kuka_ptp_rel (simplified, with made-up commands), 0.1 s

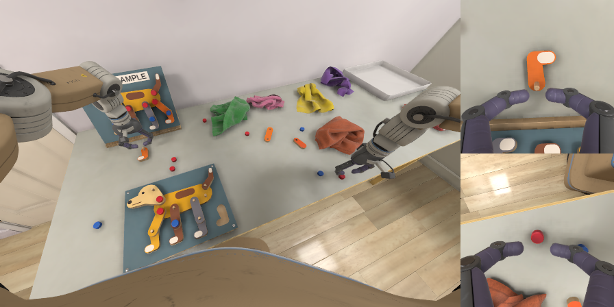R joints 102 56 -123 90 -65 5 27, 386 -445 34, 0 0 -100, -12 99 0, 33, tips 0 -25 130, 0 24 130. L joints 93 21 -128 39 -65 29 44, 515 383 37, 0 0 -100, -35 94 0, 20, tips 0 19 130, 0 -18 130. Torso joints 473. Base. Head 0 53. Camera 99 -1 553, 59 0 -81, 0 -100 0

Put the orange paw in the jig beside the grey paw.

R: PTP_REL {A1 -0.02, A2 -0.01, A3 -0.02, A4 -0.08, A5 0.03, A6 0.04, A7 -0.06}
R: GRIP(33.1)
L: PTP_REL {A1 0.00, A2 -0.06, A3 -0.02, A4 -0.04, A5 -0.01, A6 0.02, A7 0.02}
L: GRIP(20.2)
